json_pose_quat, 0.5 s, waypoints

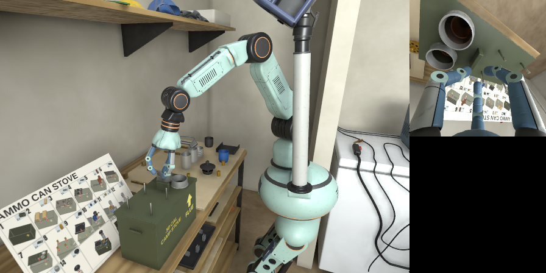R 363 435 252, 16 18 -97, -1 98 18, 29, tips 0 -22 146, 19 11 147, -20 11 147. Base. Camera -66 1107 659, 35 -87 -34, -93 -37 0
{"arm": {"position": [0.363, 0.435, 0.252], "rotation": [0.082, 0.004, 0.992, 0.092], "gripper": 0.029, "thumb": [0.000, -0.022, 0.146], "index": [0.019, 0.011, 0.147], "middle": [-0.020, 0.011, 0.147]}, "base": [0.000, 0.000, 0.000]}

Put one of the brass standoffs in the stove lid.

{"arm": {"position": [0.361, 0.400, 0.259], "rotation": [0.072, 0.028, 0.993, 0.092], "gripper": 0.034, "thumb": [0.000, -0.025, 0.146], "index": [0.021, 0.013, 0.147], "middle": [-0.022, 0.012, 0.147]}}
